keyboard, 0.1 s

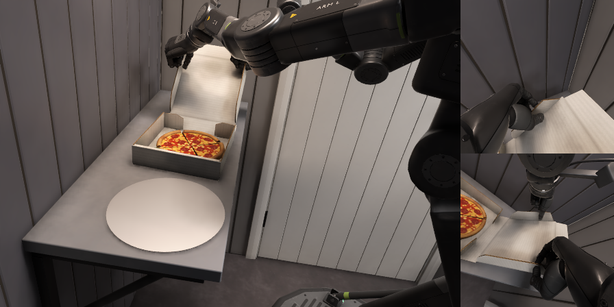R 75 272 1056, 4 99 14, -95 0 30, 0, tips 18 37 106, 19 50 108, 7 45 63, -10 43 56, -22 41 51. L -115 280 1068, 8 85 52, 98 1 -18, 0, tips 15 -41 124, 15 -63 126, 6 -44 74, -10 -41 66, -22 -39 59. Base. Camera 1248, 6 47 88, 99 -12 0

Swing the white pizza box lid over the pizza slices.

L> thumb 1 -5 -2 index 1 6 -2 middle 1 0 -2 ring 0 0 -2
